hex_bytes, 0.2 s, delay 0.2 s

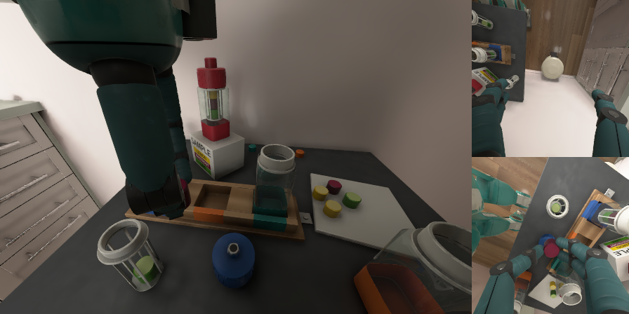R -55 94 99, 0 100 0, -37 0 93, 18, tips 0 -18 145, 12 17 147, -12 18 147. L -399 -63 268, 0 100 1, -100 0 5, 126, tips 0 75 145, 12 -74 147, -12 -74 147. Base. Head 4 33. Camera 254, 0 55 84, 100 0 0

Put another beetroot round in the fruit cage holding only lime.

8C283588D800800800F93800800800800800800800800800800800800800800800000800800800800800800800800800800800800800800
